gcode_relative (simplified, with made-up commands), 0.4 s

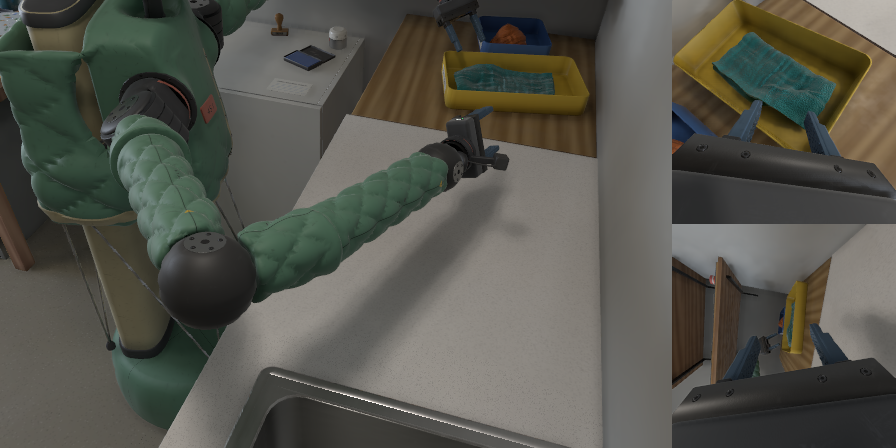R 748 -187 172, 58 80 -13, 27 -34 -90, 70. L 793 361 103, 44 -56 -70, -89 -39 -25, 60. Base. Camera 463 -1232 840, -1 75 -66, 100 3 2

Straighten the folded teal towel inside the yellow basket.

T1 G91 G1 X46.6 Y75.4 Z-8.6 A-8.6 B6.3 C0.9 S62.8
T2 G91 G1 X-0.9 Y-19.9 Z0.5 A2.9 B7.9 C9.5 S57.1
M100 (base) -0.1 -0.1 -0.1
